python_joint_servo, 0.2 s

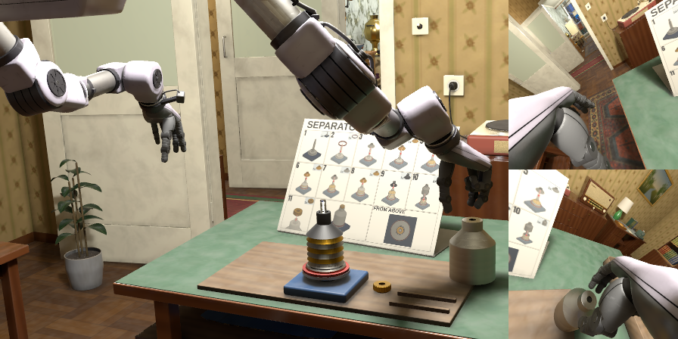R joints -9 41 75 11 -46 60, 384 -645 164, 1 1 -100, 61 -79 -1, 49, tips 15 14 124, 23 77 125, 5 78 125, -11 40 65, -27 38 59. L joints 29 -14 63 163 56 -172, 635 25 224, 0 0 -100, -100 0 0, 96, tips 15 12 123, 26 -105 124, 5 -106 125, -16 -106 122, -40 -102 103. Torso joints 672. Base. Camera -1055 -567 575, 95 22 -22, 21 -98 -6
right.servo_j([-0.150, 0.714, 1.306, 0.187, -0.799, 1.050])
right.gripper.move(0.049)
right.move_thumb(0.015, 0.014, 0.124)
right.move_index(0.023, 0.077, 0.125)
right.move_middle(0.005, 0.078, 0.125)
right.move_ring(-0.011, 0.040, 0.065)
right.move_little(-0.027, 0.038, 0.059)
left.servo_j([0.509, -0.239, 1.102, 2.852, 0.979, -3.009])
left.gripper.move(0.096)
left.move_thumb(0.015, 0.012, 0.123)
left.move_index(0.026, -0.105, 0.124)
left.move_middle(0.005, -0.106, 0.125)
left.move_ring(-0.016, -0.106, 0.122)
left.move_little(-0.040, -0.102, 0.103)
torso.move(0.672)
base.move(0.000, 0.000, 0.000)

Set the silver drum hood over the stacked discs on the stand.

right.servo_j([-0.069, 0.686, 1.164, 0.176, -0.728, 0.976])
right.move_thumb(0.015, 0.016, 0.124)
right.move_index(0.023, 0.078, 0.126)
right.move_middle(0.005, 0.078, 0.126)
right.move_ring(-0.011, 0.040, 0.067)
right.move_little(-0.027, 0.038, 0.060)
left.servo_j([0.508, -0.239, 1.103, 2.854, 0.981, -3.010])
